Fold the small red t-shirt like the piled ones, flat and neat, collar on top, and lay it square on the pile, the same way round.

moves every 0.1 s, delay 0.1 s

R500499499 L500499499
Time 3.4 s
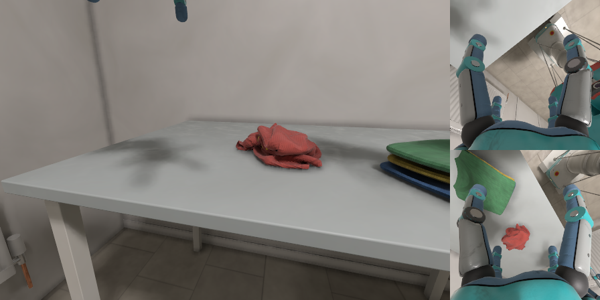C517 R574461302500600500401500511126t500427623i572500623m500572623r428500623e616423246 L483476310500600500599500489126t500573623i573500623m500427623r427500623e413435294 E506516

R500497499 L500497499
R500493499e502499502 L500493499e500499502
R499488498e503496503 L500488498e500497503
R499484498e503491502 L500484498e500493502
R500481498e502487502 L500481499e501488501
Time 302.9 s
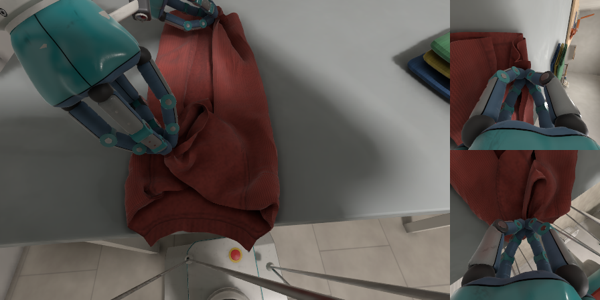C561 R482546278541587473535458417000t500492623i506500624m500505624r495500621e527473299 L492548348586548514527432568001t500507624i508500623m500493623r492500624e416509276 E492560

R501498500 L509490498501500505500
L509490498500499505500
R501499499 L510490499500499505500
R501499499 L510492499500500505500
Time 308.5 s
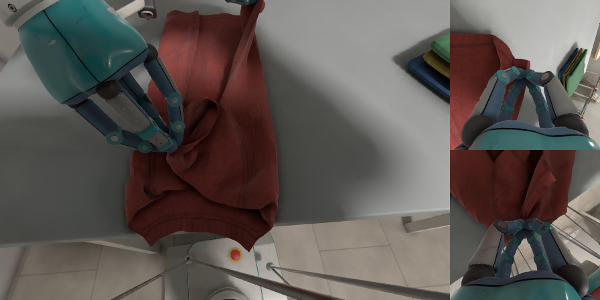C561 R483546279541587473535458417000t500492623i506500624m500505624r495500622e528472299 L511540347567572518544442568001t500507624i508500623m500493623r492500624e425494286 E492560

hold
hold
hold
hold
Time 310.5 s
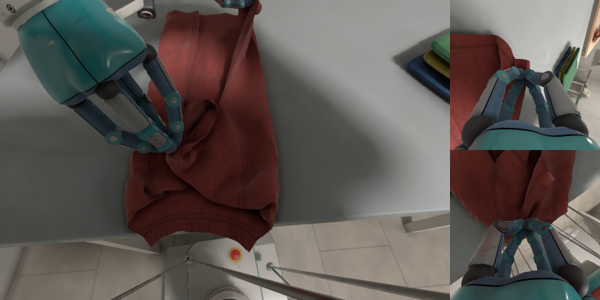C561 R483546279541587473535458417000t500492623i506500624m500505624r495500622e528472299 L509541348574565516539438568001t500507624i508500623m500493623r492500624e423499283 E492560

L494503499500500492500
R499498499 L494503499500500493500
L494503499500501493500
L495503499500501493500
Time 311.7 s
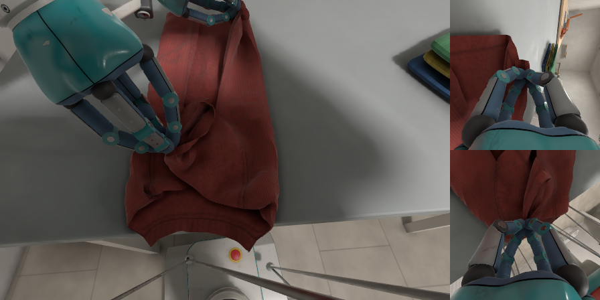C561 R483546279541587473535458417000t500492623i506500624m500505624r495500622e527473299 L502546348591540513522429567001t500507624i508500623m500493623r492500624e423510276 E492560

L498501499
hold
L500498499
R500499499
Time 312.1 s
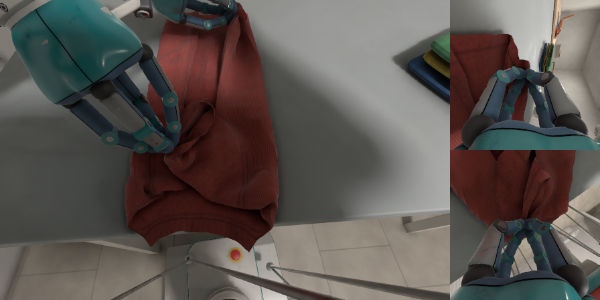C561 R483546278541587473535458417000t500492623i506500624m500505624r495500622e527472299 L501547348593534513517428567001t500507624i508500623m500493623r492500624e424511275 E492560

hold
Lr538500463
Rt500527479i463500464
Rt500521485i470500473m500469471r526500477 L500499500t500477482i470500475m500529475r531500473
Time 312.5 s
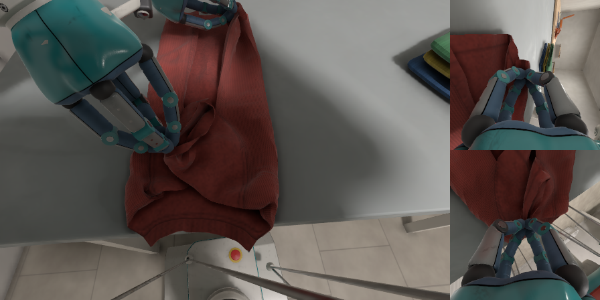C561 R483546278541587473535458417000t500492623i506500624m500505624r495500622e527472299 L500547348593534513517428567001t500507624i508500623m500493623r492500624e424511275 E492560

R499499499t500504495i491500490m500492490r506500493 Lt500495493i491500491m500509491r510500490
Rt500488500i513500498m500514498r486500501 L500499499t500513498i511500499m500488499r489500498
Rt500484501i518500499m500520499r482500502 Lt500516499i515500500m500484500r485500499
Rt500484502i519500501m500521501r481500503 Lt500517501i516500502m500482502r483500501
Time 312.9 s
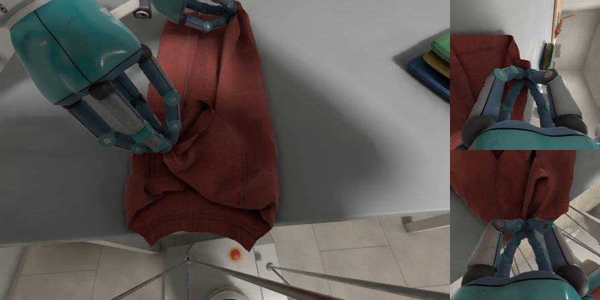C561 R482546278541587473535458417001t500491621i507500623m500505622r494500620e527473299 L500547348593534513517428567005t500509623i510500622m500491622r490500623e425511275 E492560

Rt500493501i510500502m500511502r490500502 Lt500508501i510500502m500490502r490500502
Ri503500501m500504501 Lt500501501i503500501m500497501r497500501
Rt500501500
hold
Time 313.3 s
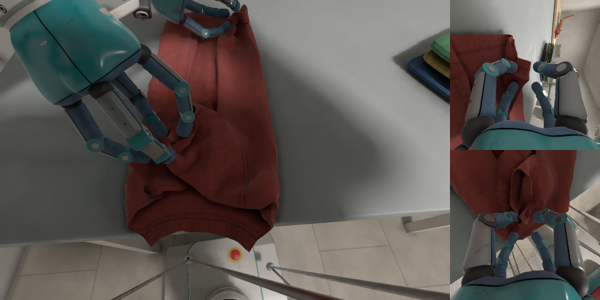C561 R482546278541587473535458417036t500475623i524500623m500524623r476500623e527473299 L500547348593534513517428567036t500525623i525500623m500475623r476500623e424511275 E492560

R499498499r501500500 L500499499
L499499499
hold
R500499500 L499499499
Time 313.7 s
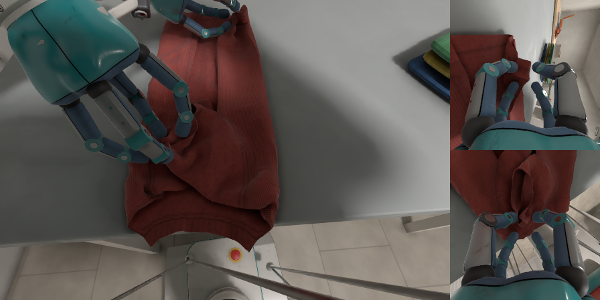C561 R482546278541587473535458417035t500476623i524500623m500524623r476500623e527473299 L500547348593534513517428567034t500524623i524500623m500476623r476500623e424511275 E492560

L499499499
L498499499
R499499499 L498499499
R500497499501499502500 L496498499500500502500
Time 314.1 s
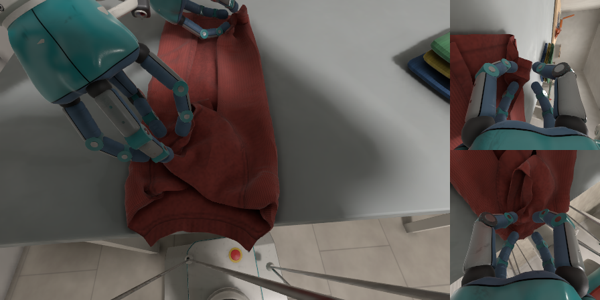C561 R482546279541587473535458417035t500476623i524500623m500524623r476500623e527473299 L500547348593534513517428567034t500524623i524500623m500476623r476500623e424512275 E492560

R500494500503499505500 L494496499501499504500
R501490500503499506500 L491495499502499505500
R501487500503499505500 L489495498502499505500
R501485500503499505500 L486493498502498505500
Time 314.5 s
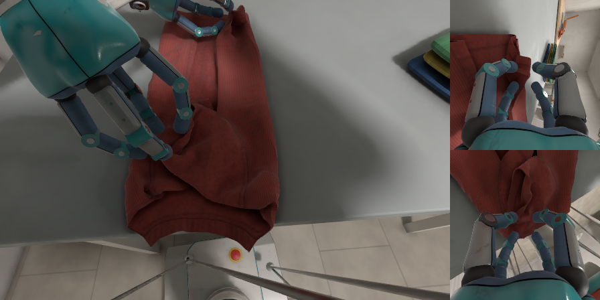C561 R482544279536590476539462416035t500476623i524500623m500524623r476500623e529470300 L497547348591539515520428566034t500524623i524500623m500476623r476500623e420511275 E492560

R500484501503499506500 L485492497502498505500
R501484501503499506500 L485492498502498505500
R501484500503499505500 L485492498502498505500
R503486501503498505500 L485491498502498508500
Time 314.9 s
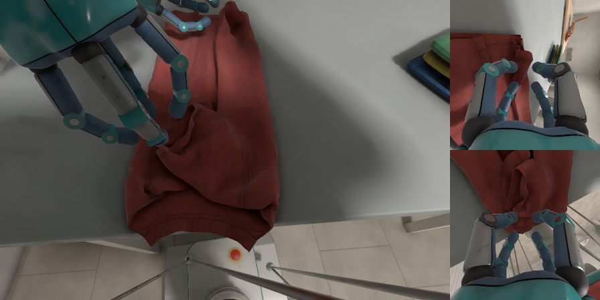C561 R482538279530593480542469415035t500476623i524500623m500524623r476500623e533464303 L491545347588544518523428565034t500524623i524500623m500476623r476500623e411510273 E492560

R505487502503497506500 L486490497502498511500
R509488503503497506500 L487489497502497513500
R513489504503497506500 L487489496502497514500
R518489504503496506500 L486487496502497515500
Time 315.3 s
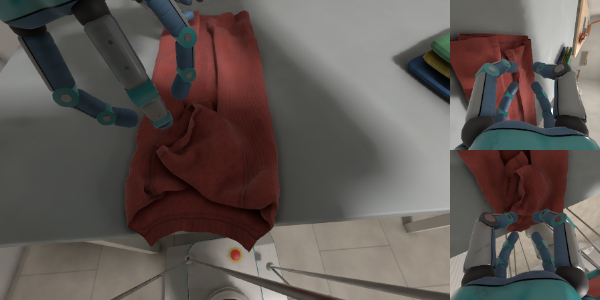C561 R483533280522596486547477415035t500476623i524500623m500524623r476500623e538459306 L485542347580555522531429564034t500524623i524500623m500476623r476500623e402505274 E492560

R522488505503496506500 L486487496501497515500
R526488506503497506500 L487486495501497514500
R528489507503497506500 L486486494502498514500
R531490507503496506500 L485485494502498515500
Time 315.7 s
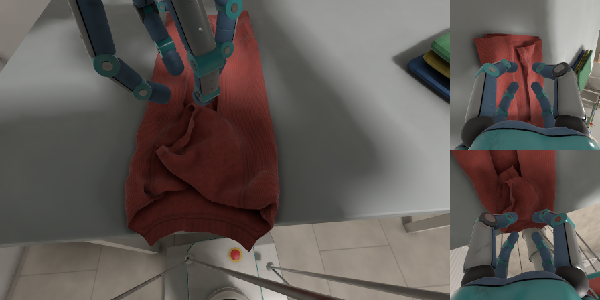C561 R493528283512599492554487417035t500476623i524500623m500524623r476500623e551454310 L478537345563572528544437564034t500524623i524500623m500476623r476500623e395494276 E492560

R533490507503496506500 L486484494501497515500
R536490508503497505500 L486484493502497514500
R536490508503497505500 L485484493502497514500
R524493505502498504500 L490488496501498510500
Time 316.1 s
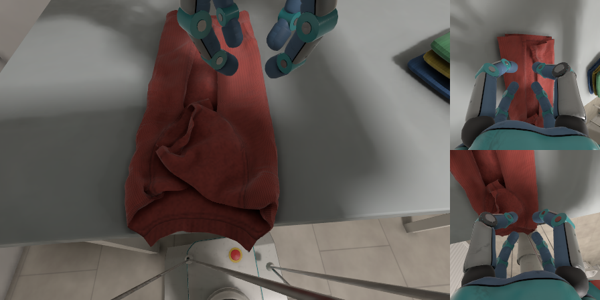C561 R507524287504600498559496420035t500476623i524500623m500524623r476500623e569449311 L471531343545583532554446564034t500524623i524500623m500476623r476500623e392485278 E492560

R510497501 L497494498
hold
hold
R492508497500501500500 L501500501499500501500
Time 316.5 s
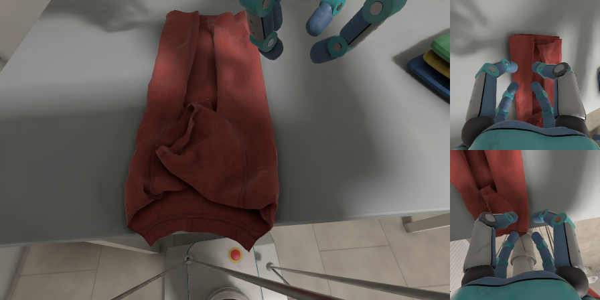C561 R513523289500600500561500421035t500476623i524500623m500524623r476500623e578448310 L468529342537587534558450565034t500524623i524500623m500476623r476500623e391481279 E492560

R484517495500503500500 L502501502498500503500
R481521495500504500500 L502502503498500503500
R482520496501504500500 L501502503498500503500
R485519496501504500500 L502502502498499503500
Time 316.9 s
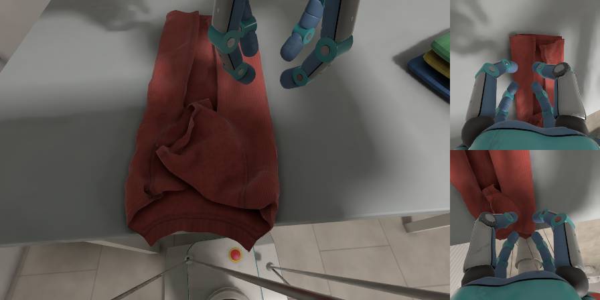C561 R508529287500600499558499419035t500476623i524500623m500524623r476500623e571453312 L469529343534588532559453566034t500524623i524500623m500476623r476500623e394481281 E492560

R487518496501504500500 L502502502498499504500
R489518497500504500500 L502502503498500504500
R491517498500504500500 L502501503498500503500
R493517499500503500500 L502501503498500503500
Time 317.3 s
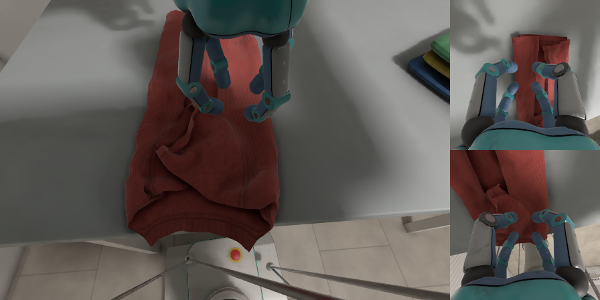C561 R502537286500600500554500416035t500476623i524500623m500524623r476500623e564460312 L469531344530591530561458568034t500524623i524500623m500476623r476500623e397480283 E492560

R494518499500503500500 L501501503498500503500
R495517500 L502502503498500503500
R496516500501502500500 L502502503498500504500
R496514500501502500500 L501502503498500504500
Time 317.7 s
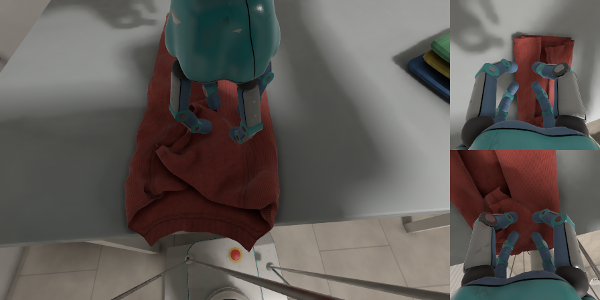C561 R499546286501600499549499413035t500476623i524500623m500524623r476500623e560466311 L470532346525593526562464569034t500524623i524500623m500476623r476500623e401479285 E492560

R496511500500502501500 L501502502498500503500
R494507501 L501501502499499503500
R492503501 L502501503499499503500
R491502501 L502502503498500503500
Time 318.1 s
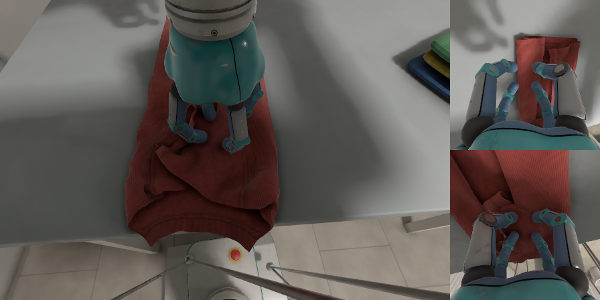C561 R497551287500600499547499412035t500476623i524500623m500524623r476500623e558470311 L470534347520595524564469570034t500524623i524500623m500476623r476500623e405478286 E492560

R490502501 L502502503498500504500
R489501501 L502502503498500504500
R488501502 L502501503498500503500
R488501502 L502501502498500503500
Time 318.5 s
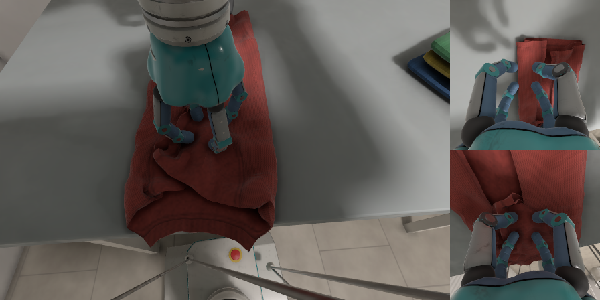C561 R492552288500600499547499412035t500476623i524500623m500524623r476500623e555472310 L471535349515597521565475571034t500524623i524500623m500476623r476500623e410478288 E492560

R489501501501500500500 L501502503498500503500
R491501501 L502502503498500503500
R493501501 L502501503498500503500
R494501501m500499500 L502501503498500504500
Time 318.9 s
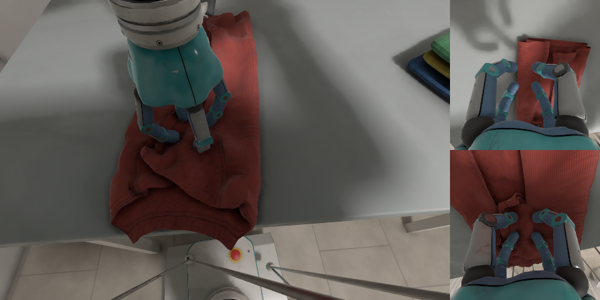C561 R488553289500600500547500412035t500476623i524500623m500524623r477500623e550473309 L471537350511598517566480572034t500524623i524500623m500476623r476500623e415477290 E492560

R495501500 L501502503498499504500
R496502500 L501502502498499503500
R497502500 L501501502498500503500
Rr499500500 L502500501
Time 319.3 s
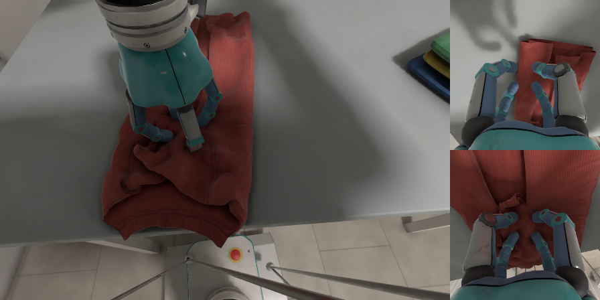C561 R486554289500600500547500412034t500476623i524500623m500524623r477500623e549474308 L472538352506599514566485573034t500524623i524500623m500476623r476500623e420477291 E492560

hold
L500499500
Rr498500500
hold
Rm500500501r498500501
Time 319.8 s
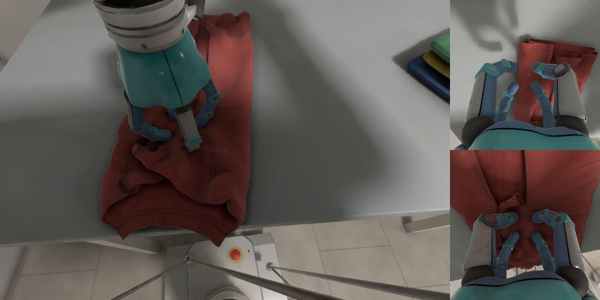C561 R485555289500600500547500412034t500476623i524500623m500524623r477500623e548474308 L472539352504599513567488573034t500524623i524500623m500476623r476500623e423477291 E492560

hold
R501501499r498500501
R503501499
R505501498500499500500
R507501497500498500500
R508501497500498500500t500499501
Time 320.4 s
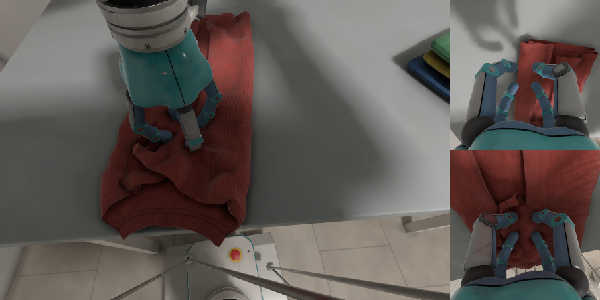C561 R486554289500600500547500412033t500476623i523500623m500523623r476500623e549474308 L472539352504599513567488573034t500524623i524500623m500476623r476500623e423477291 E492560

R507501497500498499500m500502500
R507501496500498499500
R508501496500498500500i501500500
R508501497500498500500m500502501
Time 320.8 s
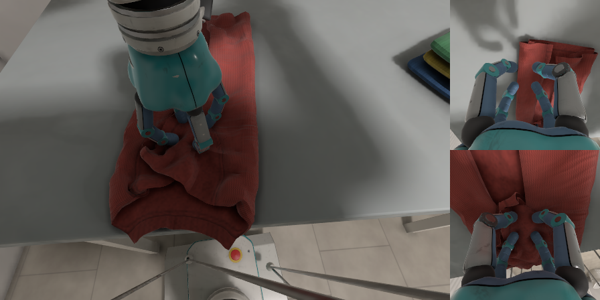C561 R488554288500600500550500413033t500476624i523500623m500523623r476500623e551473309 L472539352504599513567488573034t500524623i524500623m500476623r476500623e423477291 E492560

R508501497500498499500t500501500m500502501
R507501497500498499500
R507501497m500502501r500500501
R508501496500498500500i501500501
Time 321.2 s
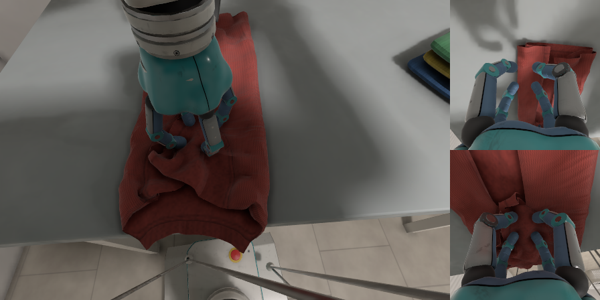C561 R490554287500600500552500415033t500476624i524500623m500523623r476500623e553473309 L472539352504599513567488573034t500524623i524500623m500476623r476500623e423477291 E492560

R508501496m500503501e503497501
R508501497500498499500t500500499
R508501497500498499500
R508501497500498499500r499500500
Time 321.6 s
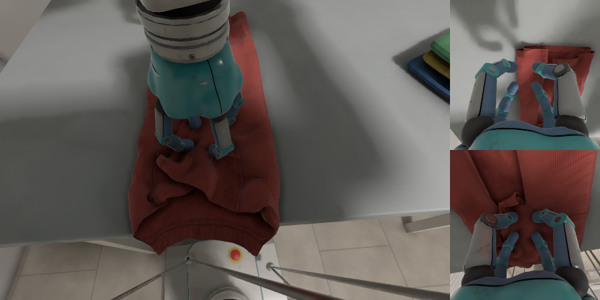C561 R493555286500600500554500416034t500476623i524500623m500524623r476500624e554472310 L472539352504599513567488573034t500524623i524500623m500476623r476500623e423477291 E492560

R507501497500498500500
R507501497
R505501497500499499500i501500500
hold
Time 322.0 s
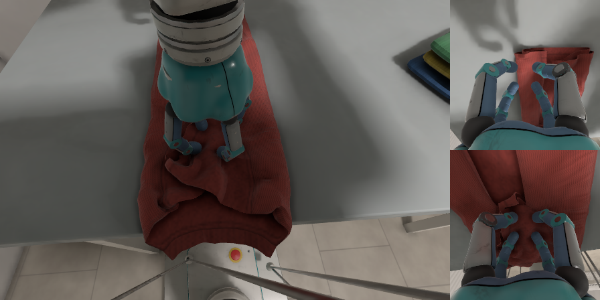C561 R495554286499600500557500418034t500476623i524500623m500524623r476500623e556471310 L472539352504599513567488573034t500524623i524500623m500476623r476500623e423477291 E492560

hold
hold
hold
Rt500500501
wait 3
